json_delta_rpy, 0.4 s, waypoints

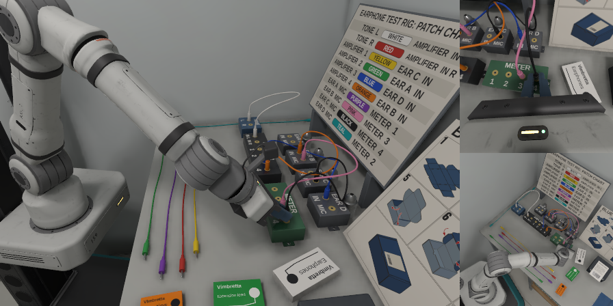R 677 -88 864, 64 32 -70, 46 -89 1, 10. Camera 640 -533 1281, -14 84 -53, 99 15 -1

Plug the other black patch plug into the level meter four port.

{"arm": {"position": {"x": 0.0, "y": 0.0, "z": -18.7}, "rotation": {"roll": -0.2, "pitch": 0.6, "yaw": 0.0}, "grip": 0.00}}
